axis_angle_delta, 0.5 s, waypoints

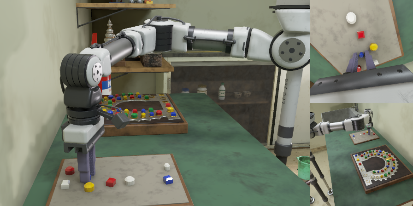R 774 133 30, 0 -1 -100, 33 95 -1, 22. Base. Camera 743 753 364, -17 -94 -28, -98 18 1

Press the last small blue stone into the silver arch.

position: 0.0 0.0 0.5; gripper: 0.0
base: 0.0 0.0 0.0
